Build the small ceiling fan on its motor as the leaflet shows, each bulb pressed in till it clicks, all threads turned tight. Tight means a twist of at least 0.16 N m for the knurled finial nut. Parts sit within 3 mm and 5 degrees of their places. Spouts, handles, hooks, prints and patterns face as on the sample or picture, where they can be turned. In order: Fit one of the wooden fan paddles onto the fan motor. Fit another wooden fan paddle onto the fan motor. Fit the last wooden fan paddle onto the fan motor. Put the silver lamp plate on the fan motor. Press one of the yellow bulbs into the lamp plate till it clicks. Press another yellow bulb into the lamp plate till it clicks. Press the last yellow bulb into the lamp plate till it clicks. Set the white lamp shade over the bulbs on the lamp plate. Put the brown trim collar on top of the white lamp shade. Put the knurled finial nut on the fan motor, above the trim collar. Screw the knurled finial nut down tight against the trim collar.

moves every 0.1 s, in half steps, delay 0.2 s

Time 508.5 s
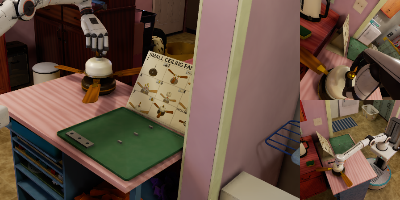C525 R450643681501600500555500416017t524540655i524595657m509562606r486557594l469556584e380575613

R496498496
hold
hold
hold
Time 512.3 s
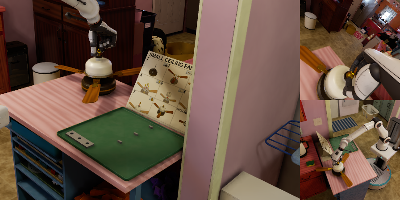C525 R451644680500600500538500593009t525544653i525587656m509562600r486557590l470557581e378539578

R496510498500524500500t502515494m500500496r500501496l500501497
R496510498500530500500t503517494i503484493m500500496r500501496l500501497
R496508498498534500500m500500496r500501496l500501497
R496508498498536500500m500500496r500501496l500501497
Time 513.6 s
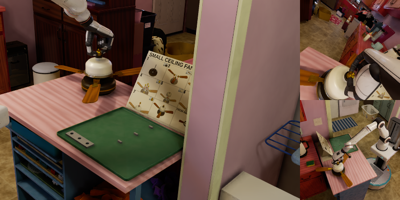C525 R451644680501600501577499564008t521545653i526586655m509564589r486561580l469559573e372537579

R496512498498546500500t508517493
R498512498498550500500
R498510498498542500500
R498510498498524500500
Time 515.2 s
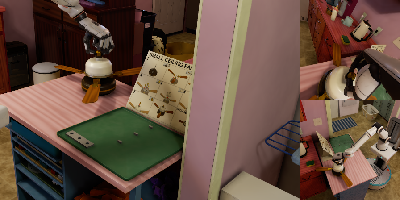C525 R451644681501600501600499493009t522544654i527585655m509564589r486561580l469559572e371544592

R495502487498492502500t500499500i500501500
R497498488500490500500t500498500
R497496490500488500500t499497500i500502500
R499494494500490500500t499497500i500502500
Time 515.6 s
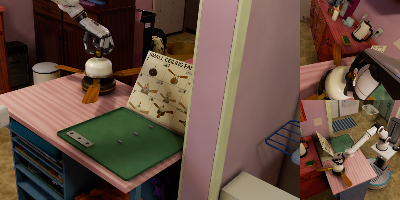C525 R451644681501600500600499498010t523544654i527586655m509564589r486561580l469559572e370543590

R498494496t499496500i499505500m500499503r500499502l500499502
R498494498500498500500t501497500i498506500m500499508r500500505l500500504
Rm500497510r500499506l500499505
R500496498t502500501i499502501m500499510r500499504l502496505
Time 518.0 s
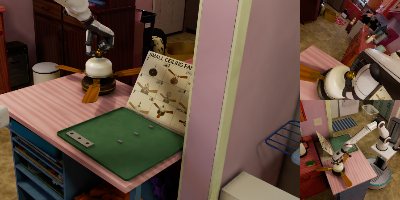C525 R451643680501600499569500573016t524540655i525594657m509562606r486557594l470556584e373537578

R500498500502464502500
R500498500502462502500
R498500500502456502500
R500498500502454502500
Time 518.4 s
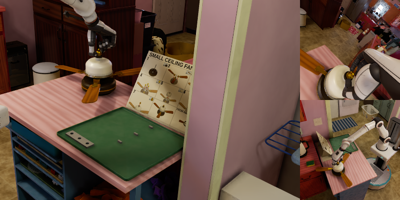C525 R451643680501600499543501590016t524540655i525594657m509562606r486557594l470556584e378538578

R500498500502452502500t500501500i500498500
R498498500502456502500t500504500i500495500
R498498500502462502500i500495500
R498500498502476502500t500504500i500495500
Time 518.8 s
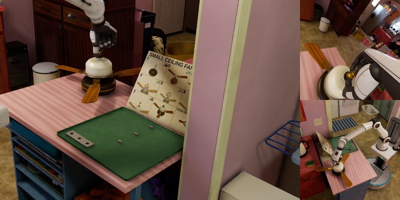C525 R451643680502600499509501600015t524540655i525593657m509562606r486557594l470556584e384543580

R500500498t500499499i500499499
Rt500501498i501498498m500500498r500500498l500500499
Rt500503498i501496498m500499495r500500496l500500496
Rt500504498r500500496l501501496
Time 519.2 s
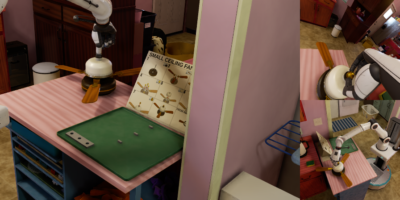C525 R451644680501600500494500600011t525543655i525589656m509561605r486557594l470556584e386545581

Rt500505499i500495499m500500495r500500496l501501496
R498498498t500506498i500494498m500500495r500500496l501501497
R498504498500506500500t501512496i502490496r500500496l500501497
R498512498500514500500t502518493i503484493m500500496r500501496l500501497
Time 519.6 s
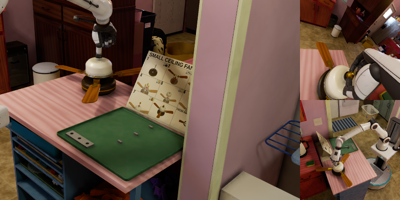C525 R451644680501600500495500600008t525544654i525586656m509561599r486557589l470557580e386545581

R496512498500520500500i503485493m500500496r500501496l500501497
R496512498498524500500t502518493i502484493m500500496r500501496l500501497
R498512498498526500500m500501496r499501496l500501497
R498512498498526500500t505518493i503484493l500501497
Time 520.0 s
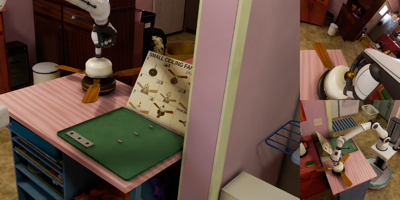C525 R451644680501600501506499600007t523545653i526585655m509561594r486558584l469558576e384542580

R500512498498516500500m500502498r499502498
hold
R498510498498502500500m500502498r500502499
hold
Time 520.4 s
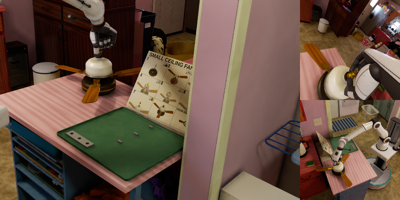C525 R451644681500600501520499598008t521545653i526585655m509563590r486559580l469559572e382541579

hold
R498512498498522500500
R498512498498544500500
R496512498498546500500
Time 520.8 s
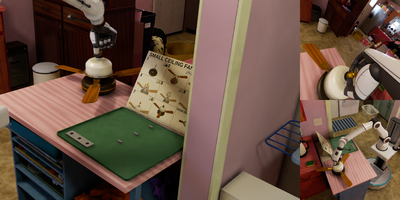C525 R451644681501600501522499597009t522545653i526585655m509564589r486560580l469559572e380540578

R498512498498542500500
R498510498498534500500t510518493r500501499
R498510498496520500500
hold
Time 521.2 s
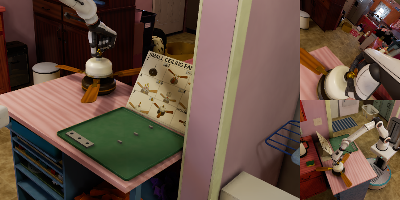C525 R451644681500600502549499587009t519545653i527585655m509564589r486560580l469559572e377538578

hold
R498510498498516500500
R498510498498532500500
R498510498498538500500
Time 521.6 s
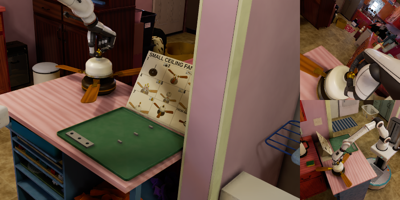C525 R451644681501600501556499583009t521544654i527585655m509564589r486561579l469559572e375538578

R498510498498540500500t509519493i501486494
R500510496498542500500
R500510496498532500500
Rt511519492
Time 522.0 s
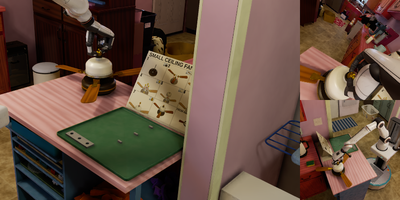C525 R451644681501600501574499567009t520544654i527585655m509564589r486561579l469559572e373537579

R503512494496506500500
hold
hold
R503510492498502502500t509519493i502486494
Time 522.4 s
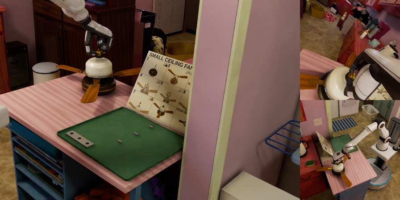C525 R451644681501600501583498556009t522544654i526585655m509564589r486561579l469559572e371537580

R503506490498498502500t504509497i501493497
R503500488498492502500t499500500i500499500
R501498488498490502500t499499500i500501500
R501496490500490500500t499498500i500502500
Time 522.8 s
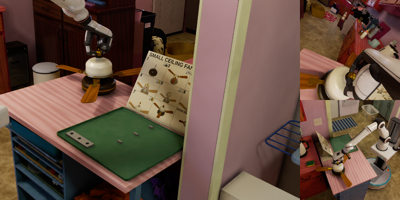C525 R451644681501600501581499559009t523544654i526585656m509564589r486561579l469559572e372537580

R501496492500492500500t499498500i500502500
R501494494500494500500t499496499i499503499
R500494498t500496500i499507500m500498507r500499502l500499502
R500496498500498500500t502498500i499507500m500499508r500497509l501497508
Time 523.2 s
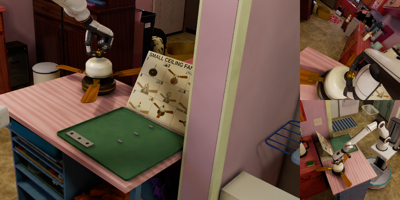C525 R451643680501600500577499564013t522542654i525588656m509564589r486561579l469559572e372536578

Ri499504501m500499508r500498506l501498506
Rm500500509r500496506l502497506
R498498498m500499508r500497505l501498504
Rm500499506l501498504
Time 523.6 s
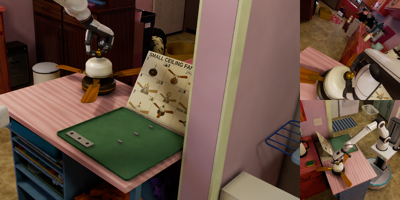C525 R451643680501600500576499565019t523539654i524595656m509563596r486558586l469557578e372536578

Rm500500503r500501505l500501504
Rt500503500i500497499m500500501r500502502l500501502
Rt500501501i500498500m500500501r500501502l500501502
R500498498500498500500t500502500i500498499m499500500l501500500
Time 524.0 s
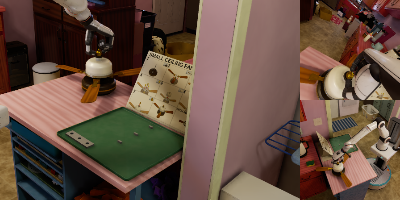C525 R451643680501600500576499565018t524539654i524595657m509562605r486556592l470555584e372536578

R500498498500496500500t500499500i500500501m500500501l500500501
R498500498500486502500
R498502498500472502500
R500500498502466500500
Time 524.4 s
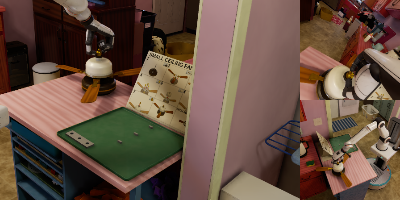C525 R451643680501600500575499566015t524541654i524593656m509562605r486557593l470555584e372536578

R500498500502464500500i500500499
R500498498500464500500
R500498500500462500500
R500498500502460502500
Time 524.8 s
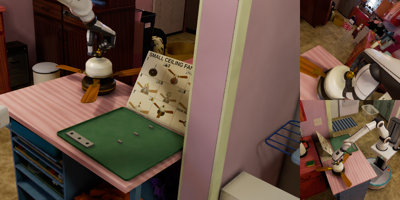C525 R451643680501600499554500584017t524540654i524594657m509562606r486557593l470555585e376537577

R500498500502456502500
R500498500502452502500
R498498500502450502500t500503500i500498500
R500498500502456502500t500505500i500495500
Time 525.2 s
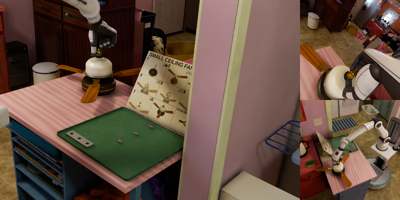C525 R451643680501600499525501597017t524539654i524594656m509562606r486557594l470555585e381541579

R500498500502464502500
R498500498502480502500t500499500i500495500
R498502498t500498500i500499500
Rt500500499i500498499m500500498r500501499l501500498
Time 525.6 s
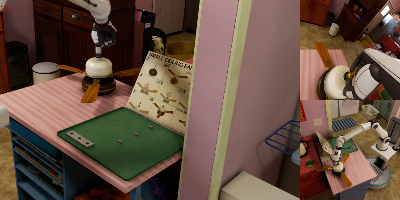C525 R452643680501600500497500600012t524543654i525590656m509562606r486557594l470555585e386544580

Rt501505499i501495498m500499495r500500496l501500496
Rt501507499i501494498r500500496l501501496
Rt501506499m500500495r500500496l501501496
Rt501507498i501493498m500500495r500500496l501501496
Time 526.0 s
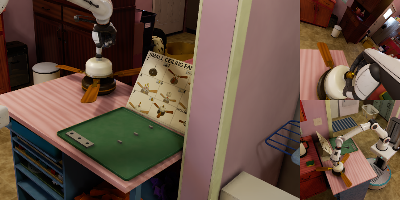C525 R451644680500600500494500600009t524543654i525587656m509561602r486557591l470556582e387545581

R498506498500508500500t501512495i502488494r500500496
R496514500500516500500t502517493i503484492m500500496r499501496l500501497
R496512498500522500500m500500496r499501496l500501497
R496512498498524500500t503518493i503484493m500500496r500501496l500501497
